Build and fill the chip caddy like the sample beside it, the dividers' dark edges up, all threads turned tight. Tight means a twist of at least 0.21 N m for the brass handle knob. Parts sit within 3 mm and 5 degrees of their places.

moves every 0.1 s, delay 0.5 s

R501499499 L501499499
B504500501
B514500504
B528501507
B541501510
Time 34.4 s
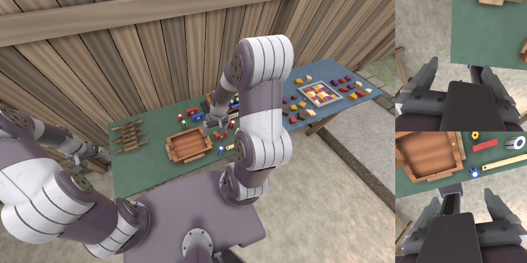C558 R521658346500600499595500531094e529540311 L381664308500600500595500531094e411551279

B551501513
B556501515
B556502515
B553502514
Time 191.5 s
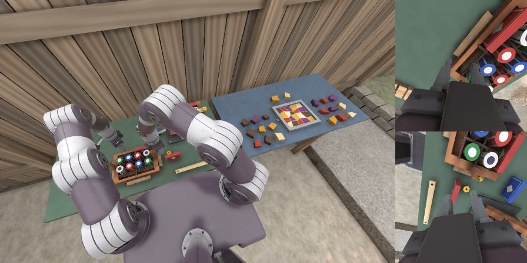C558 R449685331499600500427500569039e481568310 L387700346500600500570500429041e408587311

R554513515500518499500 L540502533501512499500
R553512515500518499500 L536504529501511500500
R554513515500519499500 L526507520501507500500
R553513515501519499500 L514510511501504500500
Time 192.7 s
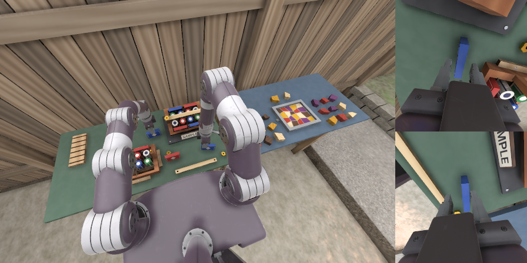C558 R512702349500600499497501600039e516575337 L423705378500600500538500408041e433604324

hold
hold
R499500499
hold
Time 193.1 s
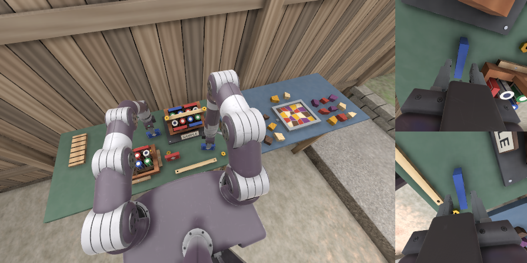C558 R517706351500600500502500600039e520579340 L423705378500600500538500408041e432604323

hold
hold
L500503499
L499508499
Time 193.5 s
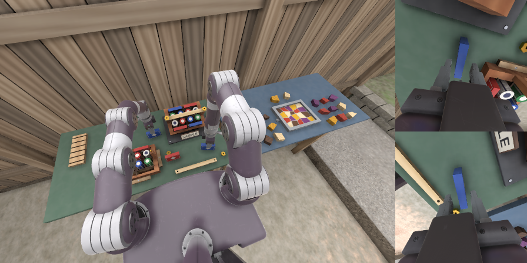C558 R517706351500600500502500600039e520579340 L423705378500600500538500408041e432604324

L499514499
L499516499500500500500
L500514498
L500510499
R500499498 L500506499
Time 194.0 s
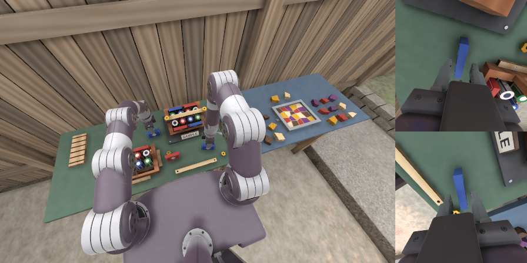C558 R517706351500600500502500600039e520579340 L423705378500600500538501408041e432605324

L501505498500500500474
hold
L500501499
hold
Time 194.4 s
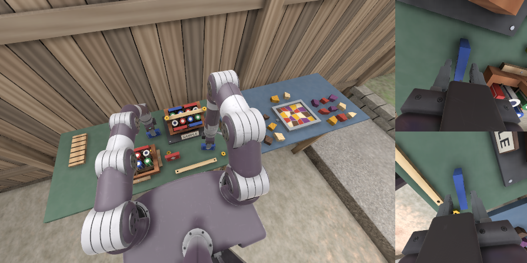C558 R517706351500600500502500600039e520579340 L423712377500600500538500408041e432611324

hold
L500500499500500500494
hold
hold
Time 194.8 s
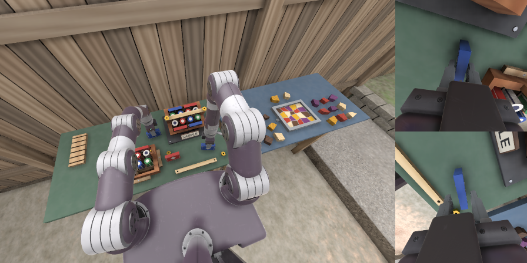C558 R517706351500600500502500600039e520579340 L423714378500600500538500408018e432614324

L500491499
L498482497
L492472491
L484467481500501499500
L475467471500502499500
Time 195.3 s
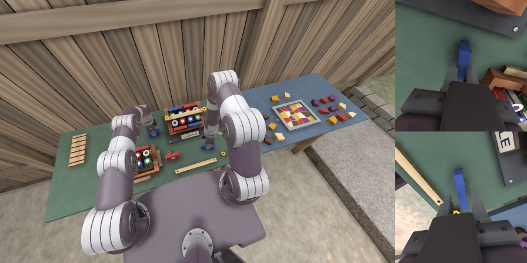C558 R517706351500600500502500600039e520579340 L423714378500600500538500408019e432614324

L468470463499502500500
L465473460499502500500
L465474460499502500500
L465475460499502500500
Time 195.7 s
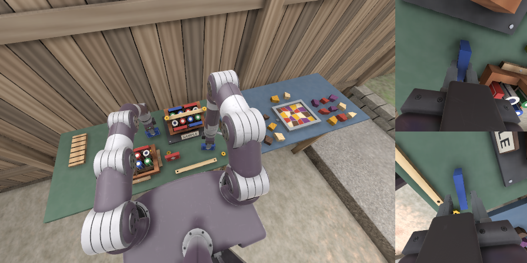C559 R517706351500600500502500600039e520579339 L422708376500600500538500408019e431606323

L465476460499502500500
L464484459499502500500
L465495460499502501500
L470515466500502501500
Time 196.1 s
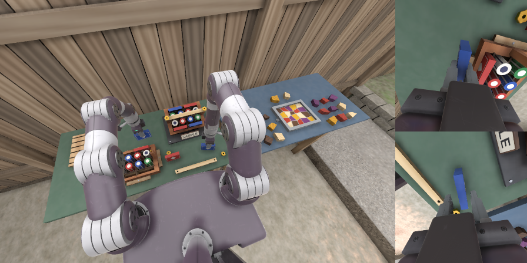C558 R517706351500600500502500600039e520579340 L410696363500600501536500407019e423587318

L478530476500502500500
L488532485
L495523493
L499512497
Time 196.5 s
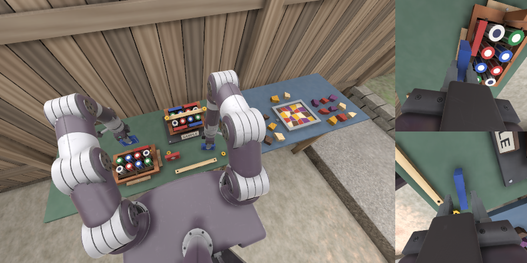C558 R517706351500600500502500600039e520579340 L395687348501600500533500406019e414575309

hold
hold
hold
L500499499
